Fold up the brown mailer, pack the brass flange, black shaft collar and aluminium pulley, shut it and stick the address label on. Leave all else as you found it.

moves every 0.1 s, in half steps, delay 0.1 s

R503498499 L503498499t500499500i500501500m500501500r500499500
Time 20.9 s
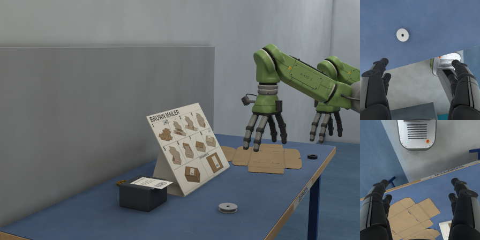C510 R638586658500600500428500430126t518426647i518574647m482574647r482426647e710545645 L564575581500600500572500569126t518574647i518426647m482426647r482574647e636540575

R501500516506496501500t500506500i500494500m500494500r500506500 L505504513500510500500t500494500i500506500m500506500r500494500
R498504543516492503500t500512500i500489500m500489500r500511500 L509512537500526500500t500488500i500512500m500512500r500488500
R494506576529484504500i500489500m500489500r500511500 L511524567501544498500t500488500i500512500m500512500r500488500
R490506608541478501500t500509499i500489499m500489499r500511499 L515536593500562496500t500491500i500511500m500511500r500489500
R487500624548474500500t500506500i500489500m500489500r500511500 L521542604500572496500t500494500i500511500m500511500r500489500
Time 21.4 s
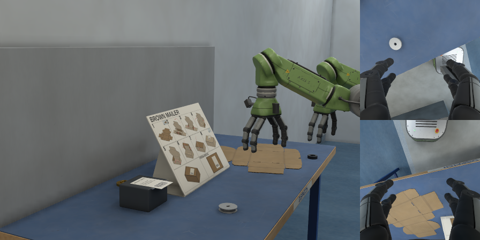C510 R636587670498599515435510425109t518438647i518563647m482563647r482437647e710547646 L566579592501600500587499549108t518562647i518438647m482438647r482562647e636542577

R486490628554470498500t500506500i500489500m500489500r500511500 L525542604502576496500t500495500i500511500m500511500r500489500e503518528
R486478623555470494500t500506500i500488500m500488500r500512500 L530538597503576497500t500495500i500511500m500511500r500489500e509506524
R485466620557468491500t500506500i500489500m500489500r500511500e497508503 L536538591503574499500t500494500i500511500m500511500r500489500e509508524
R485454616560466488500t500507500i500489500m500489500r500511500e501500503 L538536585503574499500t500493500i500511500m500511500r500489500e509516524
R480444612562464484500t500508500i500488500m500488500r500512500 L539534584503576499500t500492500i500511500m500511500r500489500
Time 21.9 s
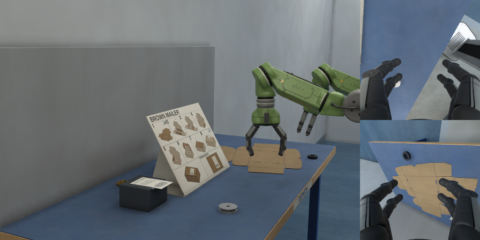C510 R631581706493580559459552425083t518447647i518546647m482546647r482454647e708550648 L573591619504600497598496480083t518553647i518454647m482454647r482546647e637547584

R475434603563464482500t500509500i500488500m500488500r500512500 L538532576504574500500t500491500i500512500m500512500r500488500
R469426592565462479500t500509500i500490500m500490500r500510500 L536530571504574502500t500491500i500510500m500510500r500490500
R466420575564462474500t500509500i500495500m500495500r500505500 L535528564504574502500t500491500i500505500m500505500r500495500
R464416560563464472500t500510500i500496500m500496500r500504500 L533526559503574503500t500490500i500504500m500504500r500496500
R459416541564464470500t500501500 L531524553503574503500t500499499
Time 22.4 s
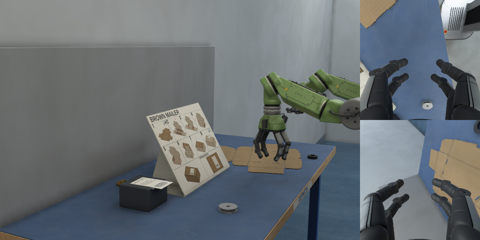C510 R622561732479540589496591459057t518460647i518533647m482533647r482467647e707551650 L582600639501600497561497421057t518540647i518467647m482467647r482533647e639554591

R455418526565464468500t500507499i500486497m500486497r500514497 L528522550503576503500t500493498i500514497m500514497r500487497
R451422511563466467500t500503500i500499500m500499500r500501500 L525520547502576505500t500497500i500501500m500501500r500499500
R448428498561468466500t500505500 L521520545501574507500t500495500
R447438487560468464500t500503500 L519516541503574508500i500499500m500499500r500501500
R445446475561468462500t500502500 L517512541502574510500t500498500i500497500m500497500r500503500
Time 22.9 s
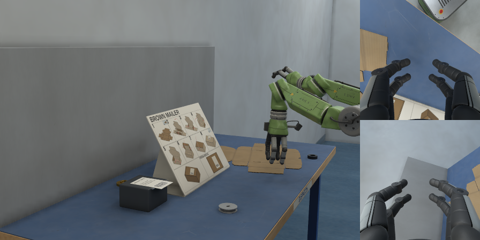C510 R608539737456497590531593518046t518467647i518529647m482529647r482471647e706554651 L589606653495600499494499400046t518533646i518471647m482471647r482529647e641560595

R444456464561468462500 L516510538501574512500
R444466455559468461500i500501500m500501500r500499500 L514504537500574513500
R445480446560470459500 L512502532500574515500
R447488438560470459500 L509500528499574517500
R447498432559468461500 L508500521498572519500
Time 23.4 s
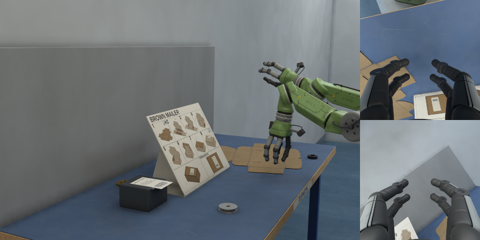C510 R592530725428475565547552571046t518469646i518531647m482531647r482469647e706555652 L592608663485599506431494428046t518531646i518469646m482469646r482531646e643565597

R452508427559468461500 L506498516495572520500
R456516423561468462500 L508498510494572523500
R460520420561468462500 L514498508494572523500
R467528419560468464500 L525498507494570523500
R474534418560466464500 L537498506493570525500
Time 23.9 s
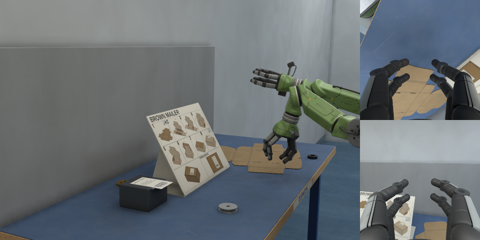C510 R578534704406479528531488594046t518469646i518531647m482531647r482469647e706558653 L594608667473595516404474488046t518531646i518469646m482469646r482531646e648569594

R481544421560464464500 L561498501493570525500
R488554424560464464500 L586496495495572526500
R498566431559464463500 L606492485496570524500
R507578435559464463500 L618488472497566521500
R517584444557464462500 L620480458499562517500
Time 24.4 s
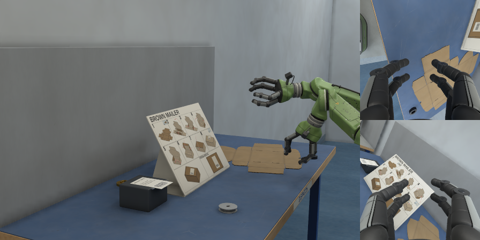C510 R574549683401507493489435575046t518469646i518531647m482531647r482469647e704560655 L615606666466589532426454549046t518531646i518469646m482469646r482531646e658574579

R525590454555462461500 L617474446500556513500
R535594466556460459500 L599472446502544510500
R547596475554460459500 L571476455503532503500
R556594488552460458500 L541484473502518501500
R564592499550458457500 L518494489500508500500
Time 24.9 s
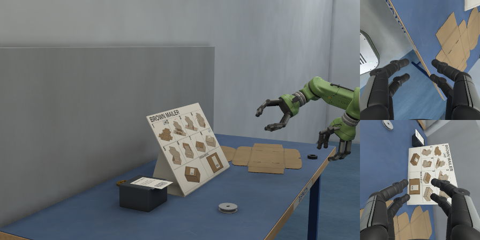C510 R583576673417550475444420523046t518469646i518531647m482531647r482469647e703559655 L640600654473585546458447573046t518531646i518469646m482469646r482531646e661572554

R573582509549458456500
R579574520547458455500
R582560533544456452500
R583544544542456451500
R581524559540456450500
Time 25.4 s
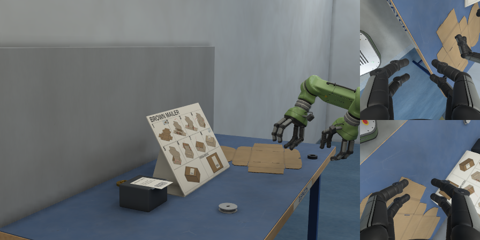C510 R605597679457588480420452465046t518469646i518531647m482531647r482469647e701556657 L642600654474585546459447574046t518531646i518469646m482469646r482531646e661571552

R578506571539456448500
R561486569532462453500
R539472559523474464500
R520474538513486477500
R509486515505494489500
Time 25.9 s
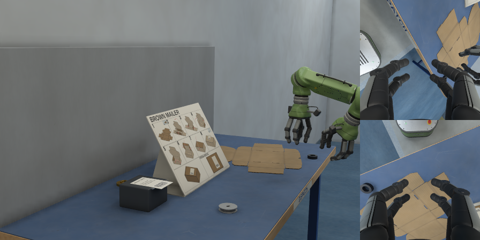C510 R621597696497600499427497431046t518469646i518531647m482531647r482469647e692547662 L641600654474585546459447574046t518531646i518469646m482469646r482531646e661571552

hold
hold
hold
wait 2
L503498499
Le500512509
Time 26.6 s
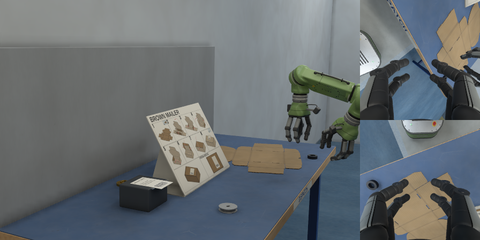C510 R622596697500600500428500430046t518469646i518531647m482531647r482469647e690545663 L641600654474585546459447574046t518531646i518469646m482469646r482531646e661571552

hold
hold
hold
B501498502
B503492506
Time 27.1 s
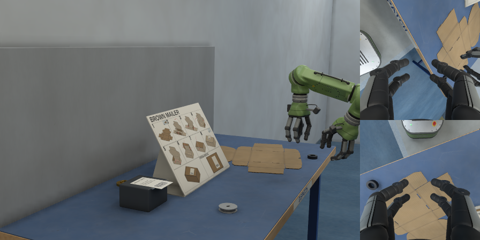C510 R622596697500600500428500430046t518469646i518531647m482531647r482469647e690545662 L642599654474585546459447574046t518531646i518469646m482469646r482531646e661572552

B506484511
B510476517
B513469522
B516462527
B519456532
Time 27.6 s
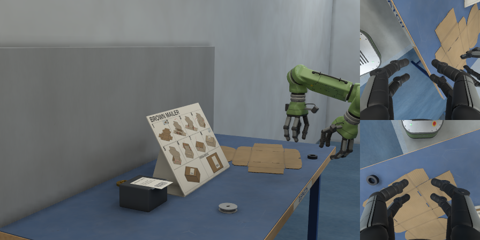C510 R621596702500600500432500427046t518469646i518531647m482531647r482469647e691546671 L643599659472585545455447572046t518531646i518469646m482469646r482531646e667572560

B522450537
B523446540
B525443542
B527439544
B528437546
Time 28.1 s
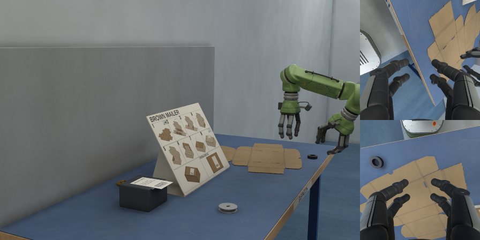C510 R617596717500600500443500418046t518469646i518531647m482531647r482469647e690545696 L645599678466585541446447565046t518531646i518469646m482469646r482531646e683572582

B528437547
B528436547
B528437546
R501498498 B527439544
B525442542
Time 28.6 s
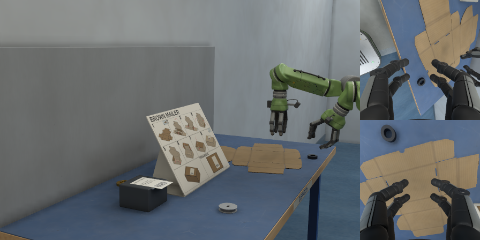C510 R609596735500600500458500409046t518469646i518531647m482531647r482469647e685545727 L643599701459585534435447554046t518531646i518469646m482469646r482531646e698572614

B523446540
B521451537
B519456532
B516462527
B514468523
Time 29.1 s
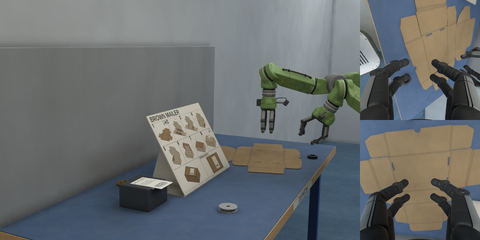C510 R600596748500600499472499404046t518469646i518531647m482531647r482469647e676545751 L639599720454585527428447545046t518531646i518469646m482469646r482531646e706572641

B510475518
B507483512
B504491507
hold
hold
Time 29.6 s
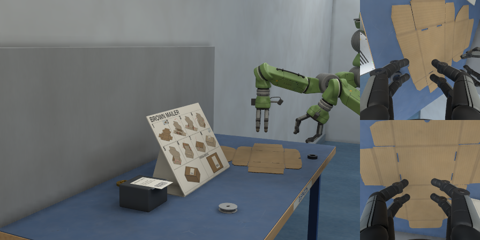C510 R596596754500600499478499402046t518469646i518531647m482531647r482469647e672545761 L636599728453585524425447540046t518531646i518469646m482469646r482531646e708572652

hold
hold
hold
hold
R499544511 L502534510496500494500
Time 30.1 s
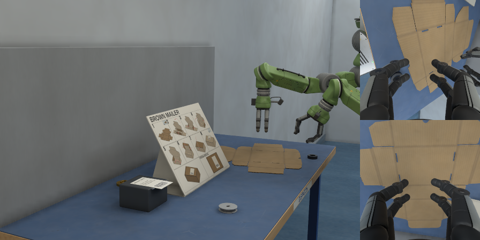C510 R596596752500600500478500402046t518469646i518531647m482531647r482469647e672545761 L636599727453585525425447540046t518531646i518469646m482469646r482531646e708572653

R499586517 L503570517494500489500
R499596517 L502584521493500486500
R497584512 L502576521493500486500
R500574509 L503546512
R502560505
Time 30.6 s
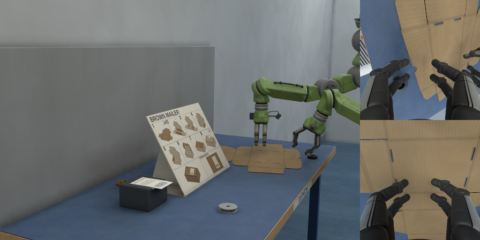C510 R595615756501600500478500403046t518469646i518531647m482531647r482469647e672553762 L636616731461590520420457542046t518531646i518469646m482469646r482531646e705574657

R504548502
R503536499
R503528499
R504534500
hold
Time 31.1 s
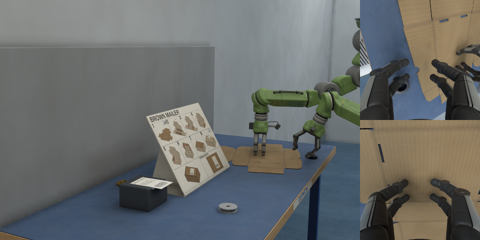C510 R595624756499600500478500402045t518469646i518530646m482530646r482468646e671556762 L637618731462590520420457542046t518531646i518469646m482469646r482531646e705574657

Rm500502501
R505534502i500502502r500502501
hold
Rt500501501m500503501
Ri500503502
Rr500502501 L493502501
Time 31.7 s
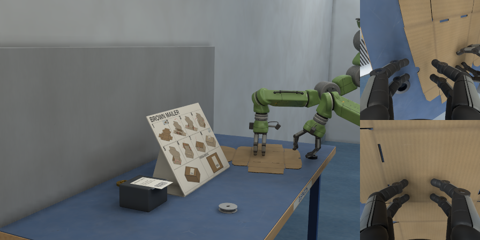C510 R595625756499600500478500402045t518469646i518530646m482530646r482468646e671556762 L638618731462590520420457542046t518531646i518469646m482469646r482531646e705574658

R504536500m500503501r500502501 L490502502
L490502502
Ri500503502
hold
Rm500504501
Rm500504502 L495504502
Ri500504503 L486516502
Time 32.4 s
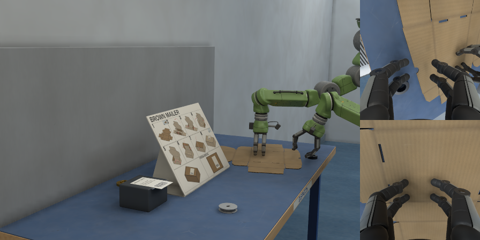C510 R595624756499600500478500402045t519469647i518530646m482530646r482468646e671555762 L637618731462590520420457542046t518531646i518469646m482469646r482531646e704575658

Rr500503502 L477530503499502497500
Rm500505502 L470528504
Rr500503501 L466514507500500500500
L476504504502500505500
Ri500505502m500505501 L487502500506500511500
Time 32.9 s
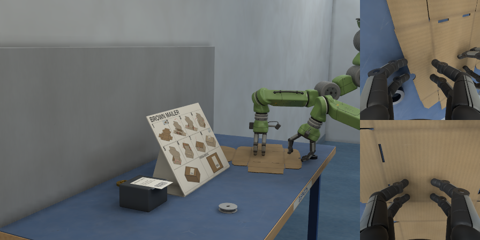C510 R595624756499600500478499403045t519469647i518530647m482530647r482469647e671556762 L632622732462591520420457543051t518531646i518465646m482469646r482531646e703575661

L493504497512500521500i500506500
Rm500505501 L496502494515500529500i500508500
Rt500499500 L498502495517502534500i500509501
Rm500506501 L497502497517502534500i500510501
Ri500505502m500506500 L496502498515502529500i500511501
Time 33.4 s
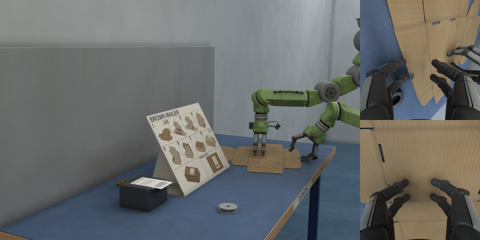C510 R594624756498600500477499403045t519469647i518531647m482530647r482469647e671555762 L633620731444577529431437536051t518531646i518464646m482469646r482531646e709574651

L496502500512504523500i500512501
L489490504509504515500
Rr500503500 L484474506i500513500
Ri500506502m500502500 L477460507
Rt499499500m500501500 L469450510i500519497
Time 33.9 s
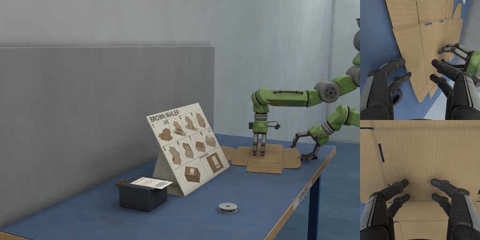C510 R594624756498600500477499403045t519469647i518530646m482534647r482468647e670555762 L633616731435568534440427532055t518531646i518460649m482469646r482531646e711572643

R511536501m500500501 L458448514499500497500i500522496
Ri500506502m500499500 L448454514495496491500i500514497
Rm500498500 L442468507491490485500i500496500
L436478501489484480500i500491501
Ri500506502m500497500 L433488493490480478500i500491501
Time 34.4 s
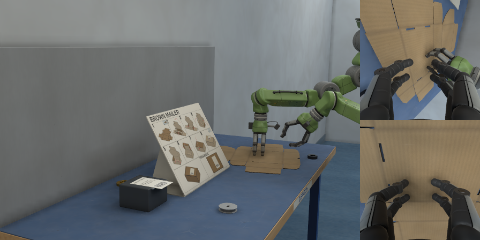C510 R594624756498600499477499403046t518469646i518531646m482535647r482469646e671555762 L621605733440575528432433532039t518531646i518476646m482469646r482531646e707574655

Rm500496500 L431498486492478479500
Rm500495500 L434512481492478479500
Rt500498501 L438520481493480481500
Rm500494500 L446530484496486489500
Ri500507503m500494500 L451538487
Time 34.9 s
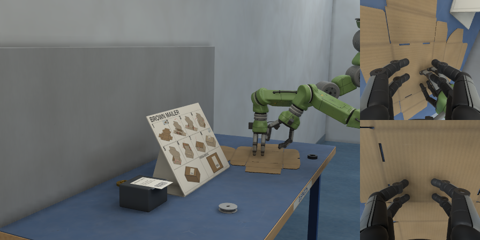C510 R594624756498600499477499403046t518469646i518531646m482534647r482469646e671555762 L604607728451586513417449521046t518531646i518469646m482469646r482531646e693575672

Rm500493500r500504501 L469528490
L488512497
Rm500494500
hold
hold
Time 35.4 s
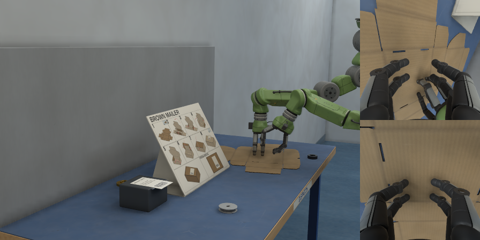C510 R594624756499600499477499403046t518469647i518531647m482529647r482469647e671555762 L599612726451586512416450521046t518531646i518469646m482469646r482531646e689575674

Rm500499500
hold
Rm500501500 L500502500
Ri500508502
Rm500502500
Rt500497501m500503500
hold
Rm500503500 L512494503501502498500
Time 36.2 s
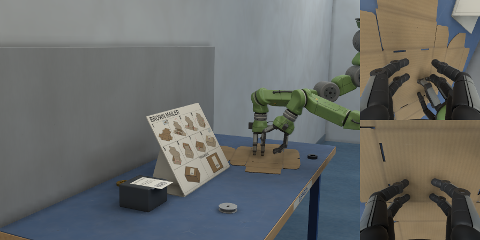C510 R594624757499600500477499403046t518470647i518532646m482529647r482469647e671555762 L599612726451586512416450521046t518531646i518469646m482469646r482531646e690575674

Rm500503500 L544474509499512497500
Rt500496501r500503501 L569460514499520497500
L579468514499520497500
Rm500502500r500502501 L580482512498520495500
Rt500495501m500501500 L581496510497520492500
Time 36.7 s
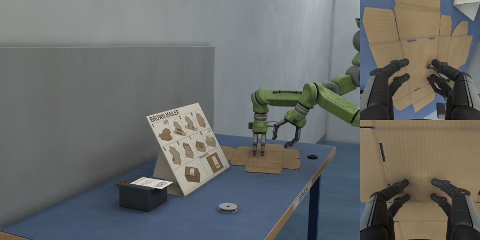C510 R594624757499600500477500403046t518470647i518532646m482531646r482469647e670555762 L615605729454587517419451532046t518531646i518469646m482469646r482531646e696574669

Rm500499500 L581514510497518492500
Rm500499500 L576536506497516492500e526502461
Re507514499 L560558503497512492500e522508466
Ri500507502 L530574503
L500570504499502497500
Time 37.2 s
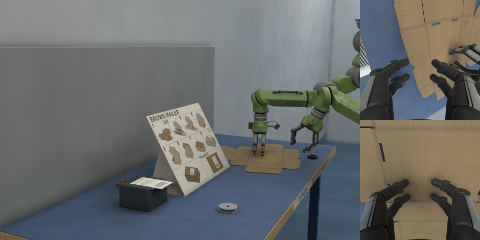C510 R594624756499600500477500403046t518470647i518531646m482531646r482469647e670556762 L635613730462590520421457544046t518531646i518469646m482469646r482531646e704574659

Rt500495500i500507503 L485548504
L478526505
Rt500495500 L473512507
Rt500497500i500505502r500502500 L475504506502500501500
Rt500505499i500495500m500494499r500507499 L486502502506500507500
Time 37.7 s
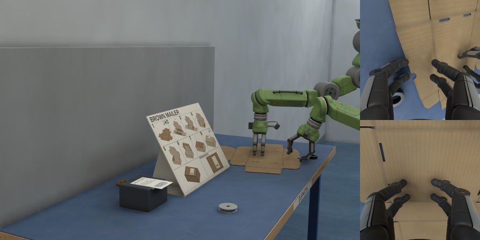C510 R594624756498600500477499403050t518465647i518531646m482531646r482469647e671556762 L631622732463591520421458544048t518531646i518467646m482469646r482531646e703576661

Rt500511498i500487497m500486497r500514497 L494504499509500515500
Rt500517496i500478494m500479494r500522494 L497504497513500525500i500505501
Rt500516496i500477494m500482494r500521494 L500502496518500532500i500507501
Rt500513498i500488498m500493498r500508498 L502502496519502535500
Rt501494504i500516505m500518505r500482505 L503500497518504532500i500507501
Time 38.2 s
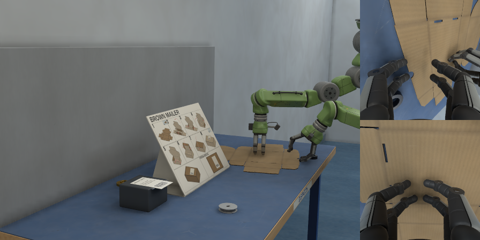C510 R594626757500600501478501402021t518476642i518513641m482512641r482489641e670556762 L631621731447580529430439538049t518531646i518466646m482469646r482531646e709575653

Rt501488506 L501500498515504525500
Rt501485506i500522505m500520505r500480505 L497494501511502518500
Rt500485505i500520504m500517504r500483503 L492480503i500506500
Rt500485504i500518503m500515503r500485502 L487464505
Rt500484504i500517503m500514503r500486502 L479456508i500509499
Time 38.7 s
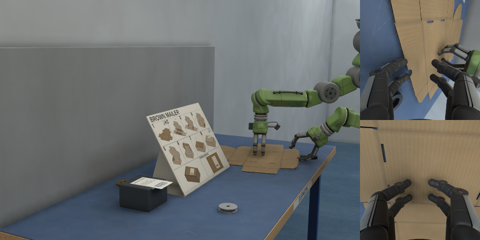C510 R594625756499600500478500402035t519475645i518526645m482526645r482473645e670556762 L632617730436567536441426533050t518531646i518465648m482469646r482531646e713573643

Rt500484504i500515503m500513502r500489502 L470452513498500499500i500508498
Rt500483503i500514502m500513502r500491502 L459456512495498491500i500499499
Rt500483503 L449462512491492485500i500496500
Rt500482502i500511502r500494501 L440472506489486480500
Rm500507501r500495501 L435482499488482477500
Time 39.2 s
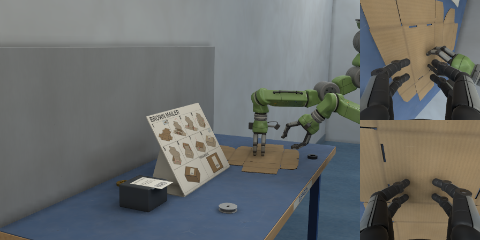C510 R594624756499600500478500403047t519472647i518534646m482534647r482466647e670556762 L622606732439573531435432533045t518531646i518471646m482469646r482531646e709574653

Rt499482502i500508502 L432494491490480478500
Ri500507502m500505501r500497501 L433504487491478481500
Ri500506502m500504501 L437516484493478481500
Rt499487501i500505502m500503501r500498501 L441526484493482486500
Ri500504502m500502501 L449536488497490492500
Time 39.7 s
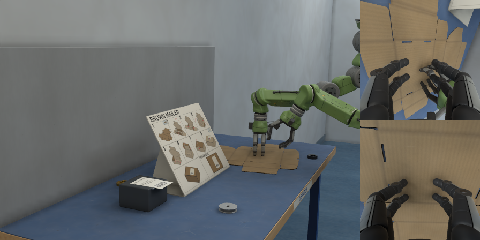C510 R594624756499600500478500403052t518467647i518535647m482535647r482466647e670556762 L605607728450585515418448523046t518531646i518469647m482469646r482531646e694575671

Rt500489501m500501501r500499501 L461534493
Rt500493501i500503502m500500501 L479520497
Rt500496501i500502502m500499501r500500501
Rt500497501i500501502m500498501r500501501
Rt500499501
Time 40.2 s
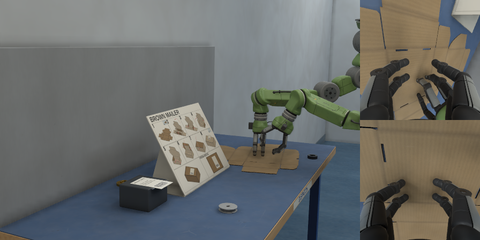C510 R594624756499600499478499402057t518462647i518535647m482535647r482466647e671556762 L598612726452587513416450522046t518531646i518469647m482469646r482531646e689575675

Rt500500501i500500502m500497500r500502501
Rt500501501i500499502m500496500r500503501
Rt500502500i500498501m500495500 L497502503
Rt500503500i500497501m500494500r500503501 L496502505
Rt501504500i500496501
Rt501505500i500495501r500504501
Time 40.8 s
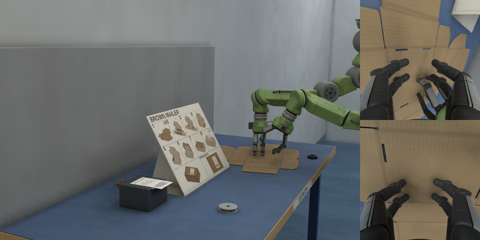C510 R594624756499600499478499402056t518464648i518536647m482533648r482467647e670556762 L598612726452587513416450522046t518531646i518469647m482469646r482531646e689575675

Rt501506500i500494501m500495499
Rt500506499i500493500r500504500 L499500502
Rt500507499i500492500r500504500 L525482507498510499500
Ri500491500m500501500r500504500 L558462513499520497500
Rt500506499i500489500m500503500r500505500 L577462515500524496500
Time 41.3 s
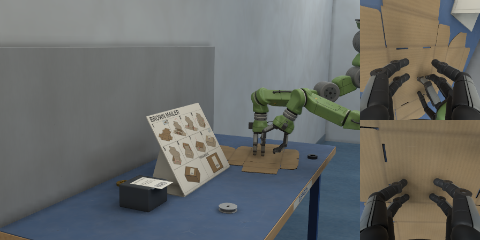C510 R594624756499600499478499403053t519467647i518536647m482528647r482467647e671556762 L601610727452587514417450524046t518531646i518469647m482469646r482531646e690575674

L579476514498524495500
Ri500488500 L581494510496522494500
Rt500501500i500487500 L583508507496520494500
Ri500486500r500507501 L577530504497518492500
Rt500499500 L567552502496514489500
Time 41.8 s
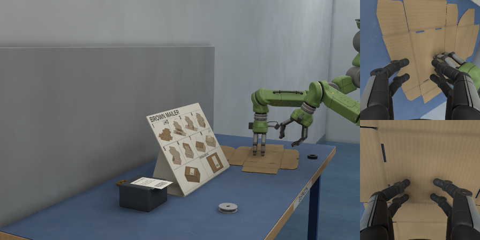C510 R594624756499600499478499403047t519472646i518536647m482531647r482466646e671556762 L624605730458588521422453542046t518531646i518469647m482469646r482531646e701573665

Rt500498500i500485499r500508500 L539568502497508492500
Ri500485499r500509500 L509576504
Rt500498500i500484499r500510500 L487560505
Rt500498500i500484499 L477534507
Ri500483498r500511500 L474514510
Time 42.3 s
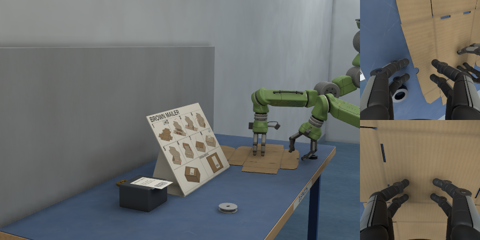C510 R594624756498600499478499403048t519470646i518534647m482531647r482466647e671556762 L632621730464591522423458548046t518531646i518469647m482469646r482531646e705575660

L474504510
Ri500483498r500512500 L480504506502500505500
Ri500487499 L488504503506500511500
Rt500498501i500499500r500510500 L494506499512502521500i500507500
Ri500510501m500497500 L497504497518502528500i500509500
